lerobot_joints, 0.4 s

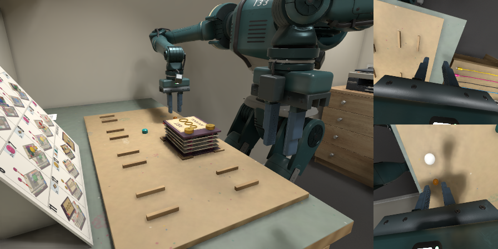R joints 79 50 -102 131 -109 80 -7, 312 -166 857, 1 -1 -100, 100 0 1, 28. L joints 98 85 -103 115 -91 86 -150, 366 400 942, 0 -1 -100, 1 100 -1, 34. Torso joints 395. Base. Camera 664 649 1097, -42 -85 -32, -90 45 -1
{"right_j1.pos": 79.0, "right_j2.pos": 50.3, "right_j3.pos": -101.8, "right_j4.pos": 131.4, "right_j5.pos": -109.4, "right_j6.pos": 80.0, "right_j7.pos": -6.6, "right_grip.pos": 25, "left_j1.pos": 98.3, "left_j2.pos": 84.7, "left_j3.pos": -102.5, "left_j4.pos": 115.3, "left_j5.pos": -90.9, "left_j6.pos": 85.6, "left_j7.pos": -149.8, "left_grip.pos": 30, "t1.pos": 394.9, "forward.pos": 0.0, "left.pos": 0.0, "turn_left.pos": 0.0}

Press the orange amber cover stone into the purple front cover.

{"right_j1.pos": 77.9, "right_j2.pos": 50.0, "right_j3.pos": -102.3, "right_j4.pos": 130.7, "right_j5.pos": -110.8, "right_j6.pos": 79.3, "right_j7.pos": -6.5, "right_grip.pos": 25, "left_j1.pos": 98.3, "left_j2.pos": 84.7, "left_j3.pos": -102.5, "left_j4.pos": 115.3, "left_j5.pos": -90.9, "left_j6.pos": 85.6, "left_j7.pos": -149.8, "left_grip.pos": 30, "t1.pos": 394.9, "forward.pos": -0.2, "left.pos": -0.1, "turn_left.pos": 0.0}
